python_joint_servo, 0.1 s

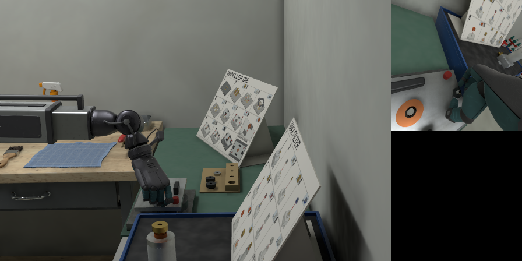R joints 37 88 77 -21 -69 54, 516 -413 964, 2 17 -99, 6 -98 -17, 15, tips 17 23 104, 17 71 104, 7 35 82, -8 30 74, -18 31 66. Torso joints 700. Base. Camera -135 -1651 1573, 51 81 -28, 84 -54 -4
arm.servo_j([0.654, 1.533, 0.077, -0.363, -1.210, 0.937])
arm.gripper.move(0.015)
arm.move_thumb(0.017, 0.023, 0.104)
arm.move_index(0.017, 0.071, 0.104)
arm.move_middle(0.007, 0.035, 0.082)
arm.move_ring(-0.008, 0.030, 0.074)
arm.move_little(-0.018, 0.031, 0.066)
torso.move(0.700)
base.move(0.000, 0.000, 0.000)

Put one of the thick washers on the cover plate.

arm.servo_j([0.655, 1.545, 0.077, -0.360, -1.223, 0.932])
arm.gripper.move(0.018)
arm.move_index(0.016, 0.077, 0.105)
arm.move_middle(0.006, 0.036, 0.085)
arm.move_ring(-0.008, 0.031, 0.077)
arm.move_little(-0.018, 0.032, 0.068)
